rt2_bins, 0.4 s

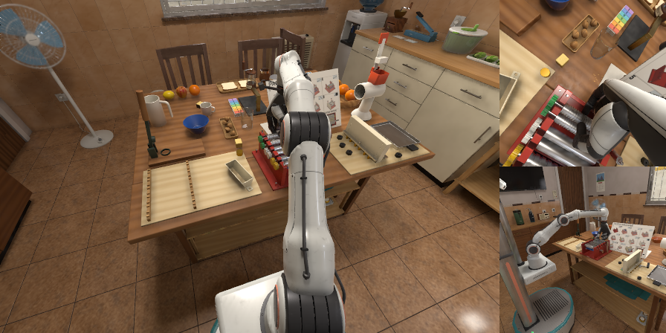R 678 -218 108, -60 -1 -80, 80 4 -60, 8, tips 24 46 154, 25 87 156, 9 64 89, -15 61 80, -32 59 72. Base. Head -18 46. Camera 20 131 675, 66 -21 -72, -30 -95 0

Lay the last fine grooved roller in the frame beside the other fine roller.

0 128 128 117 128 128 128 255 128 128 128 128 128 128 128 128 128 128 128 128 128 128 128 128 128 128 128 128
